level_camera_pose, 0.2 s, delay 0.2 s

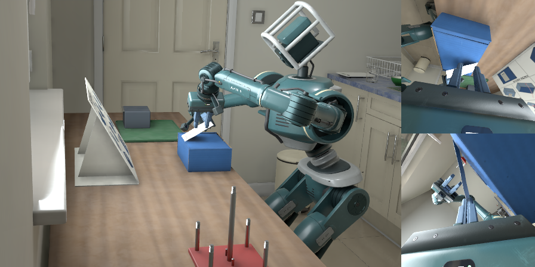R 44 438 1918, 18 0 -98, 48 87 9, 0. L 21 416 1778, -11 86 49, -98 0 -21, 26. Base. Camera 1376, 1 25 97, 100 -4 0
R511610729518500402548587509000 L505604694489586549402500479026 B500500500

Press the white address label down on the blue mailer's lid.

R516619731519501402548587510000 L502609710489586549402500479026
